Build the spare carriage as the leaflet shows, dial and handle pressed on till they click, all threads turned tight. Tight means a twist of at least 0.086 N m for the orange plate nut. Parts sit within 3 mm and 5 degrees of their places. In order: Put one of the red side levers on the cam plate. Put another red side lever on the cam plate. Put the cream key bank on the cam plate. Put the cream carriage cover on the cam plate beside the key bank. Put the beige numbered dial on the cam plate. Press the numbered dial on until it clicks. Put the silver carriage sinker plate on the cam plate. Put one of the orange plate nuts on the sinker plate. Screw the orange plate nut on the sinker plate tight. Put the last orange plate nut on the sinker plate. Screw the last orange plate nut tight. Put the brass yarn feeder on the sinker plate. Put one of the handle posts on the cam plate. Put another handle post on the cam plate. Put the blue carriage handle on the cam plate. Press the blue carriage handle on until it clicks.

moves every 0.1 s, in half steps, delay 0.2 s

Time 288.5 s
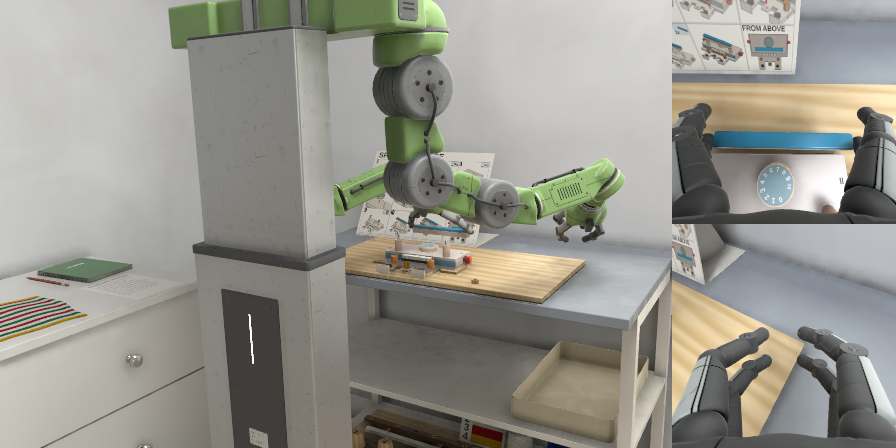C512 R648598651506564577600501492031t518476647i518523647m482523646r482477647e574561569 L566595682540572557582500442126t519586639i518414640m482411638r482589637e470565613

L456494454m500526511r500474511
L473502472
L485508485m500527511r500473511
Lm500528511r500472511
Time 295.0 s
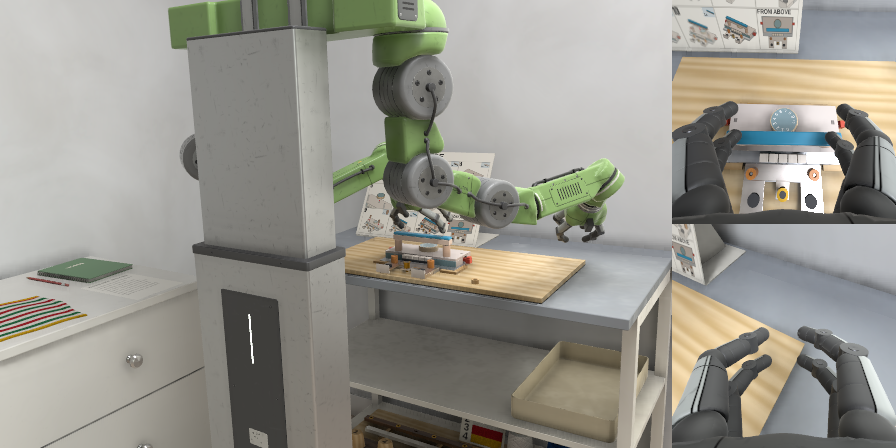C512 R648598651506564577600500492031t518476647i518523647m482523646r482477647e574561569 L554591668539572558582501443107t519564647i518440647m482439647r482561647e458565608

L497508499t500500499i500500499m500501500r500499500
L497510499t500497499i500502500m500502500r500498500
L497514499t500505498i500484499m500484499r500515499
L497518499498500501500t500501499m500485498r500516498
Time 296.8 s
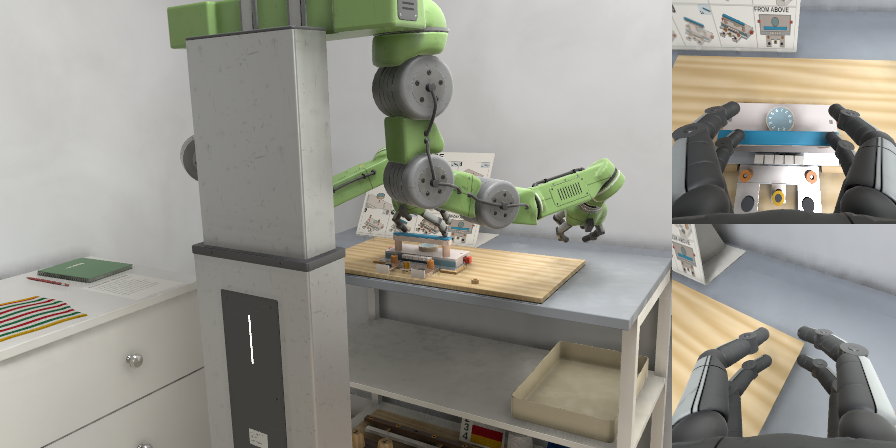C512 R647597651506564577600500492031t518476647i518523647m482523646r482477647e574561569 L555593667540571558583500444099t519558647i518443647m482436646r482562646e459565608

L446458539498504501500m500508502r500494502
L431452550498506501500m500516503r500495501
L420456558497506504500m500516503
R497498499 L416460563496506505500
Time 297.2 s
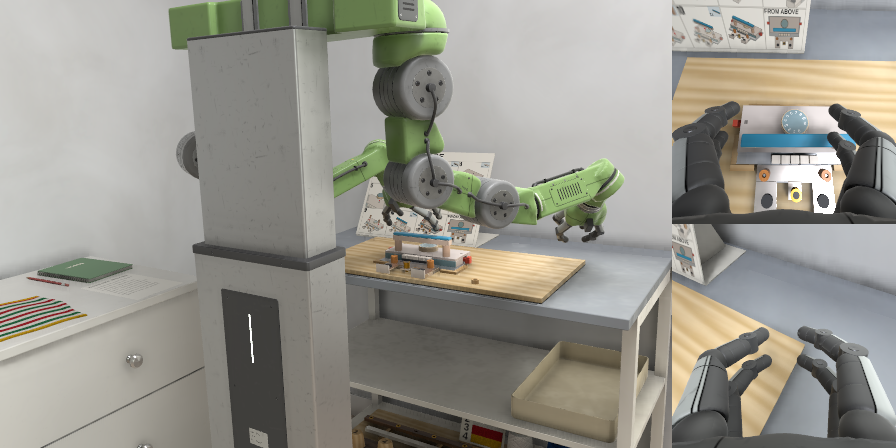C512 R647597651506564577600500492031t518476647i518523647m482523646r482477647e574561569 L544586676541573555581499441099t519558647i518442647m482432645r482561647e454563606

L419464564497506504500
L426466560497506504500m500502500r500499500
L444474543
L462484526
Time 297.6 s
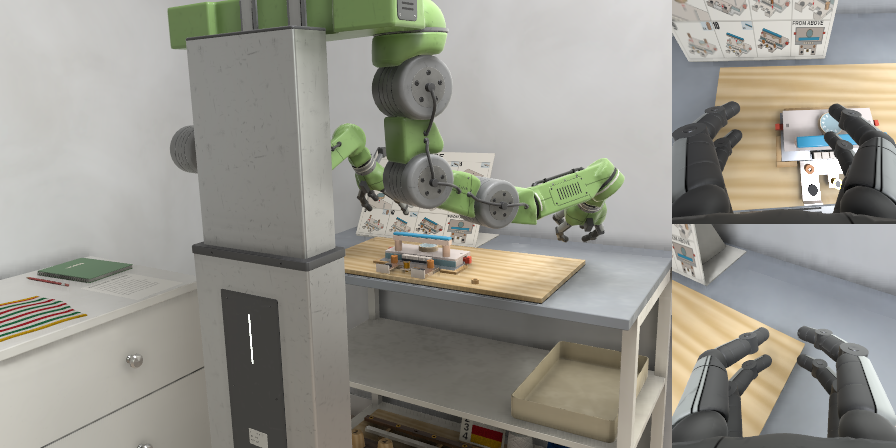C512 R647597651506564577600500492031t518476647i518523647m482523646r482477647e574560569 L529579688541575551578500437099t519558647i518442647m482441647r482559647e454560605

L481492511500500500500
Le507504508
hold
hold
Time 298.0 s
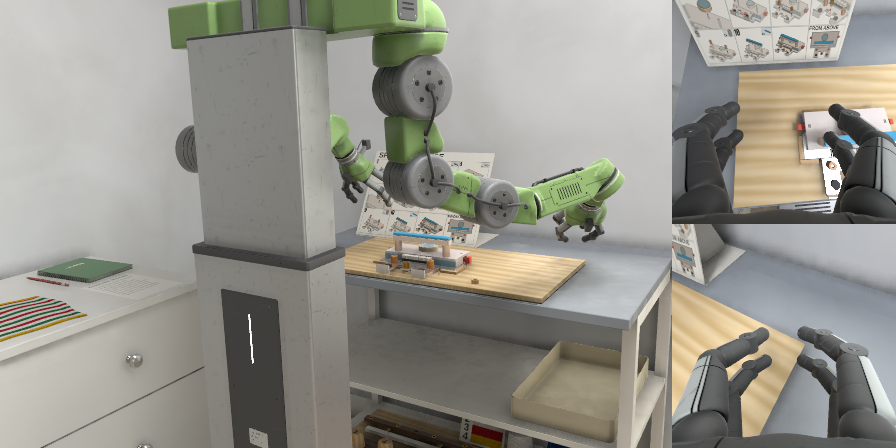C512 R647597651506564577600500492031t518476647i518523647m482523646r482477647e574561569 L523576693542576550577500436099t519558647i518442647m482442646r482558647e454560605

L497500499
hold
hold
hold
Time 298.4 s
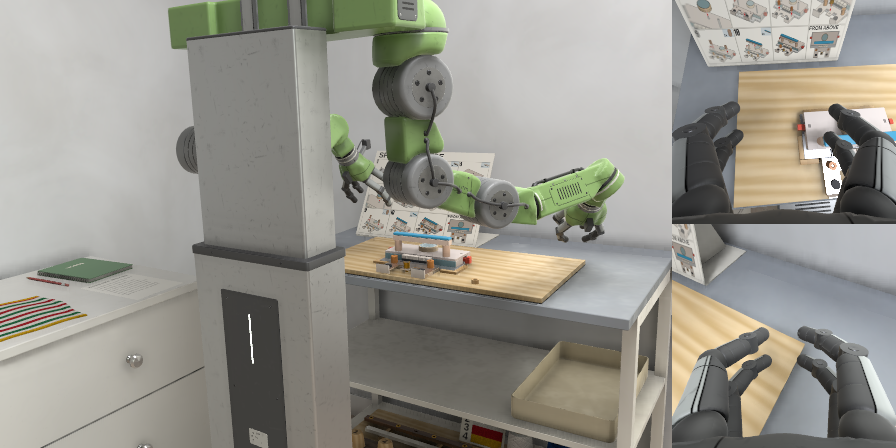C512 R647597651506564577600500492031t518476647i518523647m482523646r482477647e574561569 L523576693541576550577500436099t519558647i518442647m482442646r482558647e454560605

hold
hold
hold
hold
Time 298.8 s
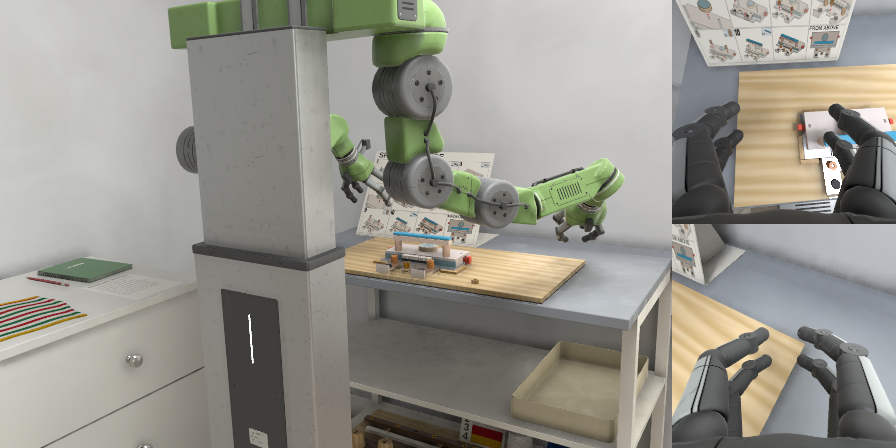C512 R647597651506564577600500492031t518476647i518523647m482523646r482477647e574561569 L523576693541576550577500436099t519558647i518442647m482442646r482558647e454560605

hold
hold
hold
hold
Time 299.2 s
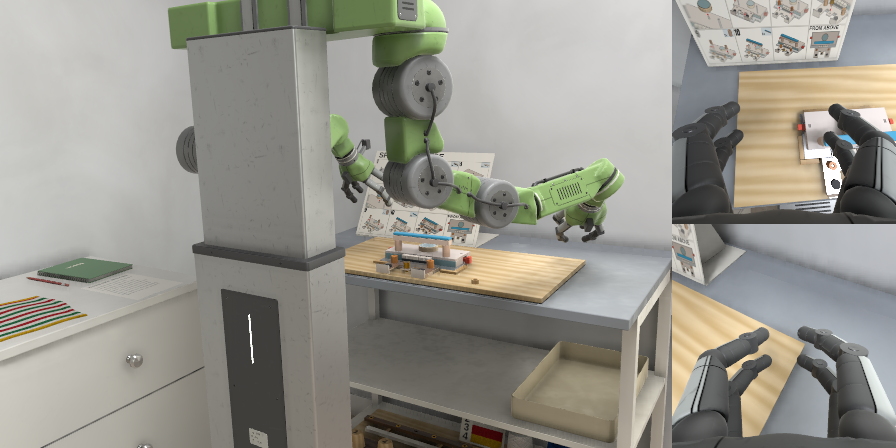C512 R647597651506564577600500492031t518476647i518523647m482523646r482477647e574561569 L523576693541576550577500436099t519558647i518442647m482442646r482558647e454560605

done
